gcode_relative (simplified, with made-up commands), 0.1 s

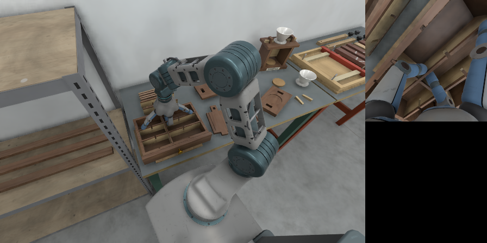R 443 -47 907, 0 -1 -100, -99 13 0, 1, tips 0 -10 157, 120 0 142, 0 10 158, -120 0 141. Base. Head -30 54. Camera 3 126 1547, 51 -29 -81, -50 -86 0

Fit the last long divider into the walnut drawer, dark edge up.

G91 G1 X0.0 Y0.0 Z7.8 A0.0 B0.0 C0.0 S7.3
M100 (thumb) 0.0 -1.3 0.1
M100 (index) 1.2 0.0 -1.5
M100 (middle) 0.0 1.3 0.2
